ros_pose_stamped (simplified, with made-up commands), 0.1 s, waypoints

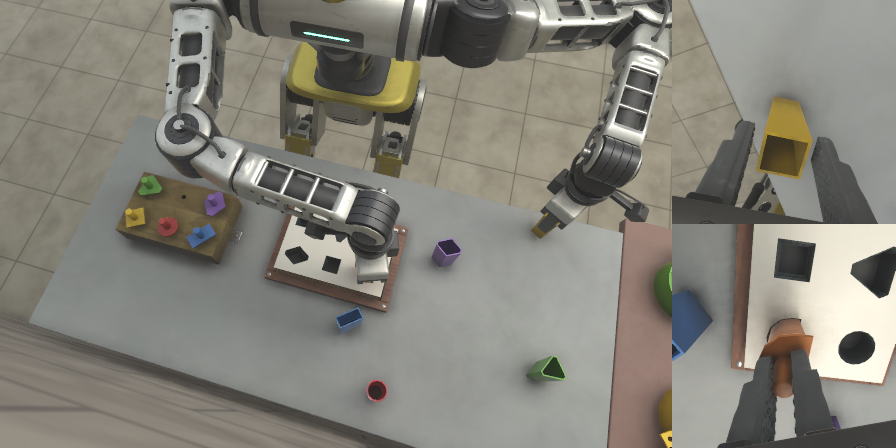R 393 137 103, 1 0 -100, -95 -32 -1, 13. L 212 454 75, 0 0 -100, 83 -56 0, 43. Base. Camera 635 169 895, -35 -12 -93, -25 97 -3
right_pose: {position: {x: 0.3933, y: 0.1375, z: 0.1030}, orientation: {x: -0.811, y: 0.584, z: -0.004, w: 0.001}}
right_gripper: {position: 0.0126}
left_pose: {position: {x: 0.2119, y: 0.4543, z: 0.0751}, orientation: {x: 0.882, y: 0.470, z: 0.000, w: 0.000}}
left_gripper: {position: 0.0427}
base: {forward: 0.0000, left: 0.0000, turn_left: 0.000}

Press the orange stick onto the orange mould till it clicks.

right_pose: {position: {x: 0.3925, y: 0.1371, z: 0.1024}, orientation: {x: -0.812, y: 0.584, z: -0.002, w: 0.000}}
right_gripper: {position: 0.0082}
left_pose: {position: {x: 0.2126, y: 0.4539, z: 0.0740}, orientation: {x: 0.885, y: 0.466, z: -0.001, w: -0.002}}
base: {forward: -0.0002, left: 0.0000, turn_left: 0.000}
